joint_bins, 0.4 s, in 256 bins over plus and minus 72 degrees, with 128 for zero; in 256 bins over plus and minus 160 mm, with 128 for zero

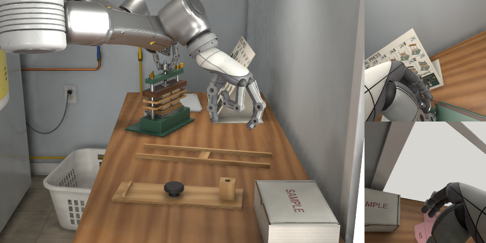R joints 91 69 -87 111 63 -81 97, 703 -296 302, 0 0 -100, 86 -51 0, 66, tips 12 10 134, 26 92 136, 7 92 135, -11 44 71. L joints 87 108 -108 121 57 -43 68, 547 557 231, -1 1 -100, -95 -31 1, 21, tips 15 -31 134, 26 -67 135, 6 -70 135, -11 -44 62. Torso joints 733. Base. Camera 584 -1364 639, 1 95 -31, 100 -1 0

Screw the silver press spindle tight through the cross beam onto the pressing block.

128 128 128 128 128 128 128 163 128 128 128 128 128 128 128 128 128 128 128 128 131 127 134 111 206 140 12 16 127 128 128 128 128 128 128 128 128 128 127 128 128 128 128 128
